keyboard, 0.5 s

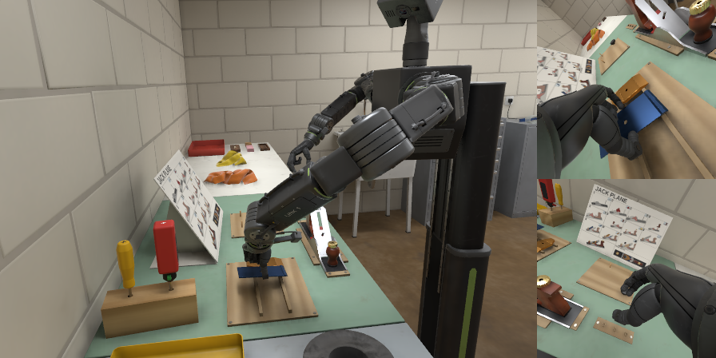R 109 328 1293, 2 93 -37, -100 0 -6, 32, tips 12 17 104, 20 62 105, 5 62 106, -8 34 56, -18 34 49. L -29 462 793, 0 100 0, 16 0 -99, 28, tips 14 -12 91, 13 -68 92, 5 -37 54, -8 -36 47, -18 -35 43. Base. Camera 1357, -1 27 96, 100 3 0

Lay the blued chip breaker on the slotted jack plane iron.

L> d20 r22 w23 i1 e11 j5 x15
